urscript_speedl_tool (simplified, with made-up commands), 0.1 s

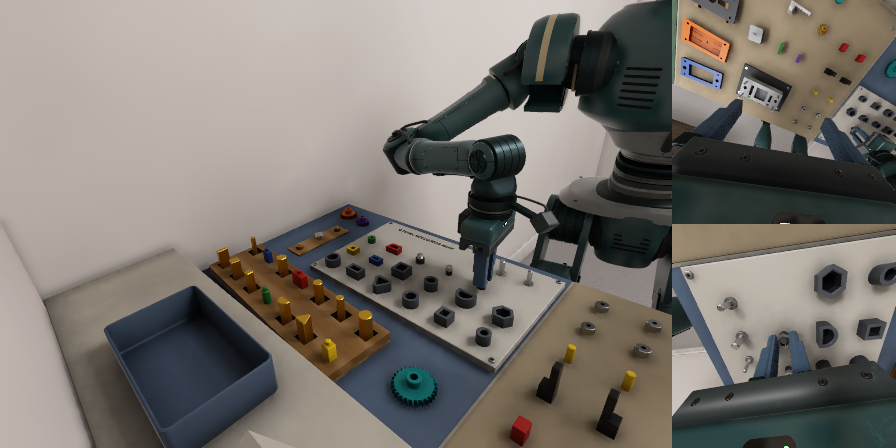R 222 384 533, 0 100 -1, -65 0 -76, 16. L 416 149 246, 0 100 0, -83 0 56, 110. Base. Camera 420, -4 44 90, 100 8 0

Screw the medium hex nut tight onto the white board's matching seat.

right: speedl(in_tool([0.000, 0.000, 0.000, 0.00, 0.01, 0.58]), a=5)
right: rq_move(192)
left: speedl(in_tool([0.000, 0.000, 0.000, 0.00, 0.00, 0.00]), a=5)
left: rq_move(0)
set_base([0.000, 0.000, 0.00])
